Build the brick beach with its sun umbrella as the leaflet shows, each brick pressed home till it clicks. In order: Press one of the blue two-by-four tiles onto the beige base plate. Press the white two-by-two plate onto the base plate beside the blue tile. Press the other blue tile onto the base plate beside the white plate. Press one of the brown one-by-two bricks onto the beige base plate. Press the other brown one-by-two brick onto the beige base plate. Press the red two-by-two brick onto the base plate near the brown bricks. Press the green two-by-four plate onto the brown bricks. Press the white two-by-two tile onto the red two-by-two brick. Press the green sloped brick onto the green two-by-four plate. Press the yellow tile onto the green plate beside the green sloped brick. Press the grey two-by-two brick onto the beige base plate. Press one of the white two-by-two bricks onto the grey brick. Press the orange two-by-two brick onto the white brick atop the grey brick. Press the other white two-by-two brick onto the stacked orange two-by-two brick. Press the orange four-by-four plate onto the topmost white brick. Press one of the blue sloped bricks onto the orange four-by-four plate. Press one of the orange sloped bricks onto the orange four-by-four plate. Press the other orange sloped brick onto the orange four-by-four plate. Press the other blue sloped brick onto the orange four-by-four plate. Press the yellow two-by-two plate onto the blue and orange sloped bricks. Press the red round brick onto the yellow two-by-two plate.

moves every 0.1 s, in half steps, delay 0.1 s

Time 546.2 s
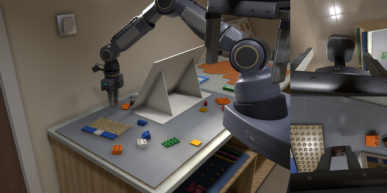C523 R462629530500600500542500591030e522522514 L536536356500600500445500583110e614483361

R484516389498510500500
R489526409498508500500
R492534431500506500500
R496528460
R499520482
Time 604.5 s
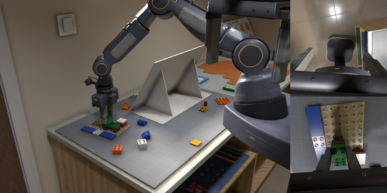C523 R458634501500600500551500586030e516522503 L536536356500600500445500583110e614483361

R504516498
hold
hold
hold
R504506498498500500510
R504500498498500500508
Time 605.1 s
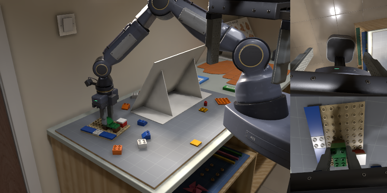C523 R458635501500600500551500586030e515522503 L536536356500600500445500583110e614483361

R504498498
hold
R502496500500500500500
R502494500
R502486498
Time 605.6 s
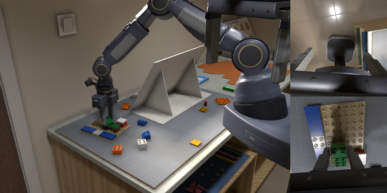C523 R458635501500600500551500586038e516522503 L536536356500600500445500583110e614483361

R502474498
R502462498
R506458498500500500507
R518468495
R537484488498502498500
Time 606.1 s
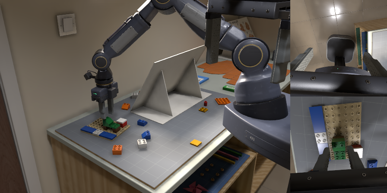C523 R459628501500600500551500586038e518517503 L536536356500600500445500583110e614483361

R563494480498504496500e524472505
R588498471496506494500
R604498464496506494500
R610498462496508494500
R614498461496508494500
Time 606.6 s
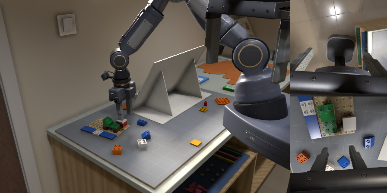C523 R480626493504600497555500584045e526508503 L536536356500600500445500583110e614483361

R616498461494506494500
R616498461494506494500
R612498462494508494500
R612500462496508492500
R614502463496506492500
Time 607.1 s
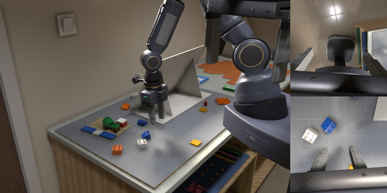C523 R512626483509599492561500580045e536497500 L536536356500600500445500583110e614483361

R612510460494506494500
R610520462494508494500
R592534469496506494500
R570540476496504496500
R545534485
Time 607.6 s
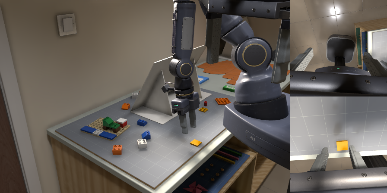C523 R539632473515598488565500576045e534496495 L536536356500600500445500583110e614483361

R520522493
R508510498
hold
hold
hold
hold
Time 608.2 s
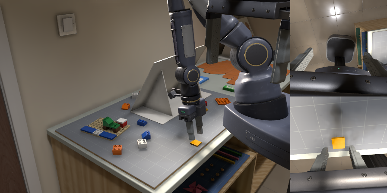C523 R543636472515598487566500575045e526502491 L536536356500600500445500583110e614483361

hold
R500500500
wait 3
R504508500
R504518502
R502526502
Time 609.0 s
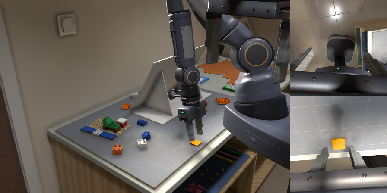C523 R543637472515598487566500575045e524503490 L536536356500600500445500583110e614483361

R502524500
R502512498
R502504500
hold
hold
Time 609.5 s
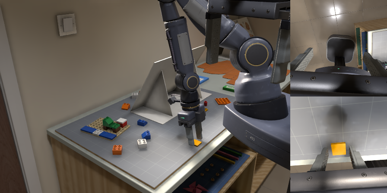C523 R543642472515598487566500575045e519508488 L536536356500600500445500583110e614483361

R502498500500500500460
R502498500500500500460
R502498500500500500460
hold
R502498500500500500469
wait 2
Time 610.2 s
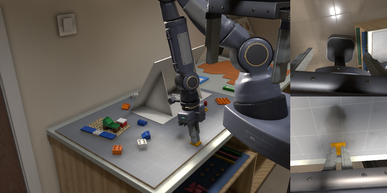C523 R543642472515598487566500575003e519508488 L536536356500600500445500583110e614483361

hold
hold
hold
R502494498500500500540
R502488498500500500540
R502490500500500500540
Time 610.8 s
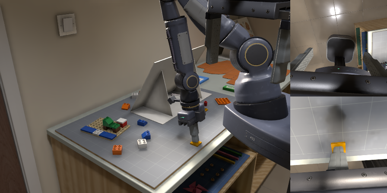C523 R543641472515598487566500575000e519508488 L536536356500600500445500583110e614483361

R504496500500500500540
R502498500500500500540
R502498500500500500530
hold
R502500500
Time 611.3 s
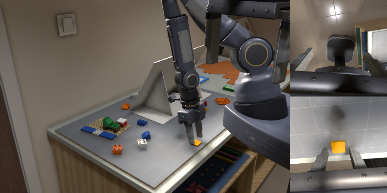C523 R543640472516598487566500575046e521506489 L536536356500600500445500583110e614483361

hold
R502498500
R502488500
R502478500
R502474500
R502478500
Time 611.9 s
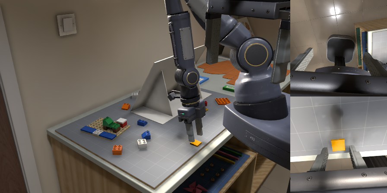C523 R543637472515598487566500575046e524504490 L536536356500600500445500583110e614483361

R502486500
hold
hold
hold
R502510498
R502522498
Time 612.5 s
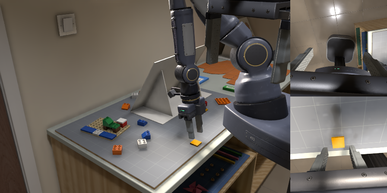C523 R543635472516598487566500575046e527501492 L536536356500600500445500583110e614483361

R502530500
R502528500
R502516500
hold
hold
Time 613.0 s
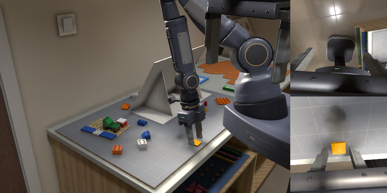C523 R543642472516598487566500575046e519508489 L535536356500600500445500583110e614483361

hold
hold
hold
R504498500
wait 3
R502488500500500502496
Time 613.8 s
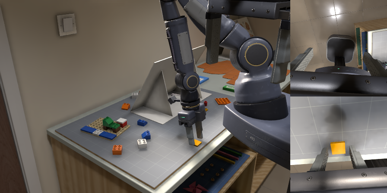C523 R543642472516598487566500575046e520508489 L536536356500600500445500583110e614483361

R502480500
R502484500
R502492500500500500503
R502490500
R502482500
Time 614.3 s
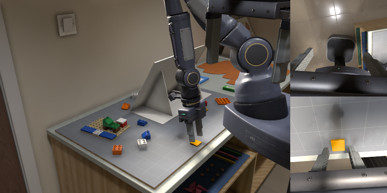C523 R543638472515598487566500575042e523504490 L536536356500600500445500583110e614483361

R502476500
R504478500
R502486500
hold
hold
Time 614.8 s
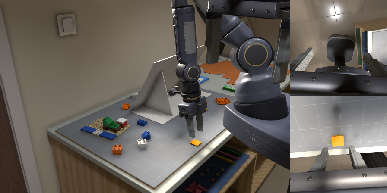C523 R543634472515598487566500575045e529499492 L536536356500600500445500583110e614483361

hold
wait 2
R502512498
R502526498
R502536500
R502534500
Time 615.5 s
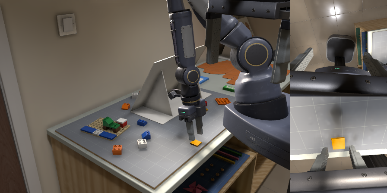C523 R543638472515598487566500575045e525502490 L536536356500600500445500583110e614483361

R502518500
hold
hold
hold
R502500500
hold
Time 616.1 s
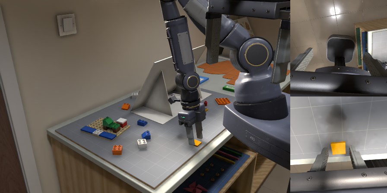C523 R543642472515598487566500575045e519508488 L536536356500600500445500583110e614483361

R502496500500498500496
R502484500
R504476500500500500500
R504482500500500500510
R502492500500500500504
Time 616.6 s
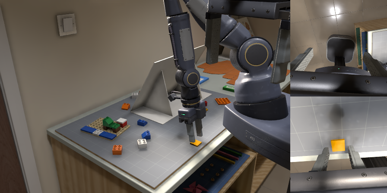C523 R543638472515598487565500576041e522505489 L536536356500600500445500583110e614483361

hold
hold
hold
hold
hold
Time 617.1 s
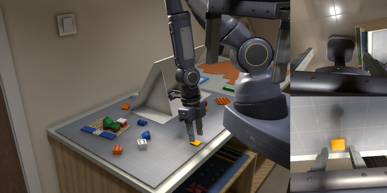C523 R543638472515598487565500576045e524504490 L536536356500600500445500583110e614483361

R502498500
R502490500
R502480500
R502478500
R502478500e529480516
R502486500e519488513
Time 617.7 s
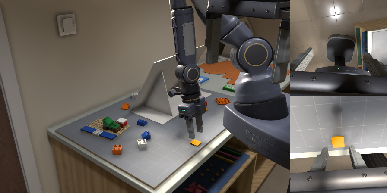C523 R543635472515598487565500576045e528500491 L536536356500600500445500583110e614483361

Re506498504
hold
hold
hold
R502512500
R502528498500502500500
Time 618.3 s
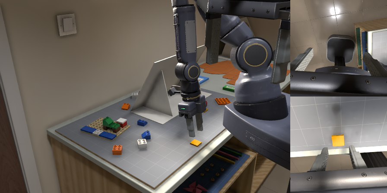C523 R543633472515598487565500576045e530499493 L536536356500600500445500583110e614483361

R502538498
R502538500
R502522500
R502506500
hold
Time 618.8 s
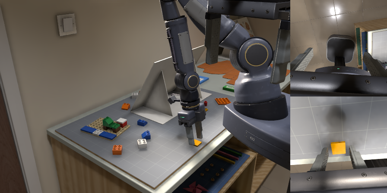C523 R543641472515598487566500575045e519508488 L535536356500600500445500583110e614483361

hold
R502498500500500500460
R502498500500500500460
R502500500500500500460
hold
R502498500500500500464
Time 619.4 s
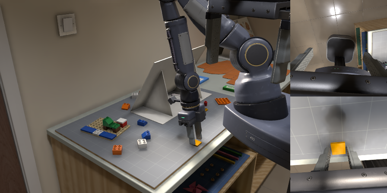C523 R543642472515598487566500575029e519508488 L536536356500600500445500583110e614483361

hold
hold
hold
hold
hold
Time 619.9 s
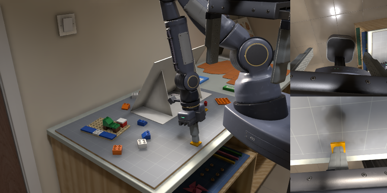C523 R543642472516598487566500575000e519508488 L536536356500600500445500583110e614483361

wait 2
R502484500500500502540
R502472500500500502540
R504478500500500500540
R502492500500500500540
R502498500500500500537
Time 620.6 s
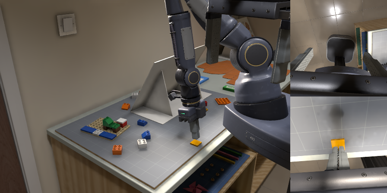C523 R543638472515598487566500575009e524504490 L536536356500600500445500583110e614483361

hold
R502500500
R502498500
R502490500
R502480500
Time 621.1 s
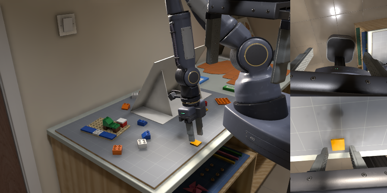C523 R543638472515598487566500575046e524503490 L536536356500600500445500583110e614483361

R502476500
R502478500
R502486498
hold
R502498500
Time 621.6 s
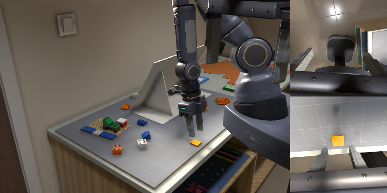C523 R543633472515598487566500575046e531498493 L536536356500600500445500583110e614483361

hold
R502502500
R502514500500498500500
R500526498
R500538498
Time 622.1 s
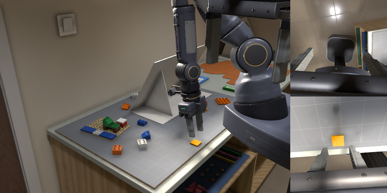C523 R543634472515598487565500576046e529500493 L536536356500600500445500583110e614483361

R502540500
R502524502
R502506502
hold
hold
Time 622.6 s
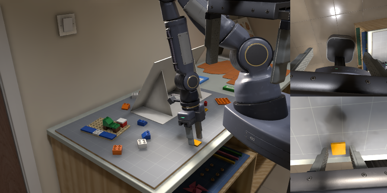C523 R543642472515598487565500576046e519508488 L536536356500600500445500583110e614483361

hold
R502484498500500500496
R502470500
R504478500
R504492500500500500504
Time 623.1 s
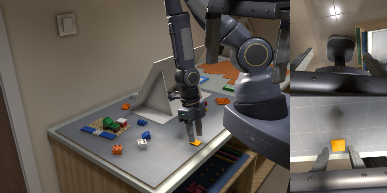C523 R543638472515598487565500576042e523504490 L536536356500600500445500583110e614483361

R502490498
R502480500
R502474500
R502478500
R502486500
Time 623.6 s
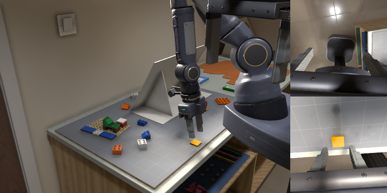C523 R543634472515598487565500576046e529500492 L536536356500600500445500583110e614483361

hold
hold
hold
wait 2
R502514500
R502530498
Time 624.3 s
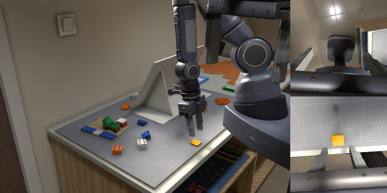C523 R543633472515598487565500576046e531498494 L536536356500600500445500583110e614483361

R500540498
R502540500
R502526502
hold
hold
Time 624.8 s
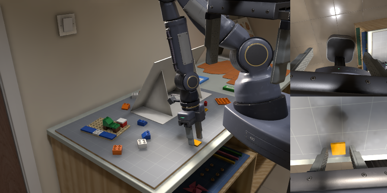C523 R543642472516598487565500576046e519508489 L535536356500600500445500583110e614483361

hold
hold
R502488498502494502500
R504476500502484502500
R504474500502466504500
R502478500504452506500
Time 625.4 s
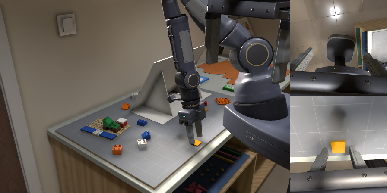C523 R543639472515598489561500579046e521505487 L536536356500600500445500583110e614483361

R502486498504442506500
R502496498504438508500
R502500500502434508500e492504393
R502498500502434508500e496508390
R502498500502434508500
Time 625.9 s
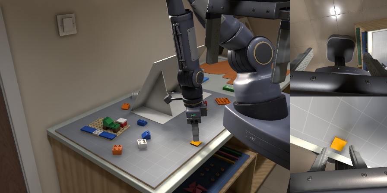C523 R543637472512599499510500600046e522502467 L536536356500600500445500583110e614483361

R502498500499434510500
R502500500498434508500
R502500500498436508500
R502500502496440508500e502534430
R502498502496448506500
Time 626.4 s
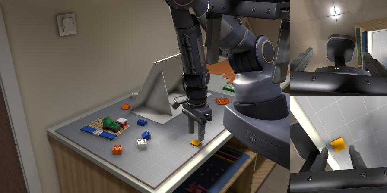C523 R543637472504600503454500589046e523508441 L536536356500600500445500583110e614483361

R502498500498462504500
R502500500498476502500
hold
hold
hold
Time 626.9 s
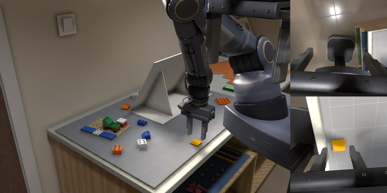C523 R543637472500600500425500566046e523513433 L536536356500600500445500583110e614483361

R502508500500498500500
R500518500
R500528502e479552475
R502530500
R502520500
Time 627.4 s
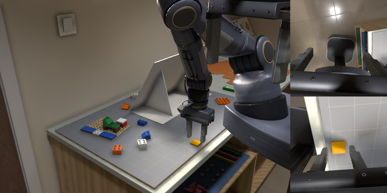C523 R543640472500600500424500565046e520520430 L536536356500600500445500583110e614483361

R502508500
R502502502
hold
R500500500
R500500500500500502460
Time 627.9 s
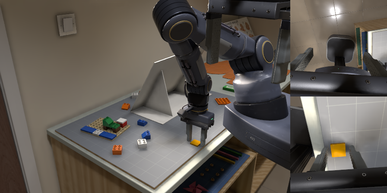C523 R543643472500600500424500565046e518525428 L536536356500600500445500583110e614483361

R502500500500500502460
R502498500500500500460
R502498500
R502500500500500500466
hold
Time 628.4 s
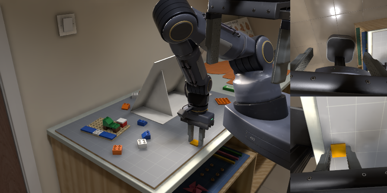C523 R543643472500600500424499565031e518525428 L536536356500600500445500583110e614483361

hold
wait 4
R502488500
R500472500
R488452505500508500500
R473442510500516500500e549374591
